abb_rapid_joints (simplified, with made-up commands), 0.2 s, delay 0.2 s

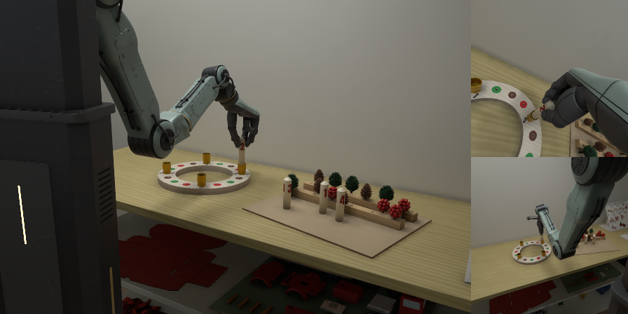R joints 13 21 97 -13 -81 18, 685 -168 137, 2 -2 -100, 84 -54 3, 12, tips 20 39 148, 31 70 150, 9 70 150, -13 52 68. Torso joints 647. Base. Camera -813 -559 506, 93 26 -26, 27 -96 1
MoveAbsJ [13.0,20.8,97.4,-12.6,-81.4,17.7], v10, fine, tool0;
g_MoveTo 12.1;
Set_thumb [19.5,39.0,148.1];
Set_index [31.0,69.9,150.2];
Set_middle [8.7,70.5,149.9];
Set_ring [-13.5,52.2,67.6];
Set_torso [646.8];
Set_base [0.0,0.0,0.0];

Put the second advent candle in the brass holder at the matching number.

MoveAbsJ [13.0,20.6,97.0,-12.7,-80.6,17.8], v10, fine, tool0;
g_MoveTo 0.3;
Set_thumb [21.4,57.8,141.8];
Set_index [28.7,60.1,146.7];
Set_middle [7.9,60.6,145.8];
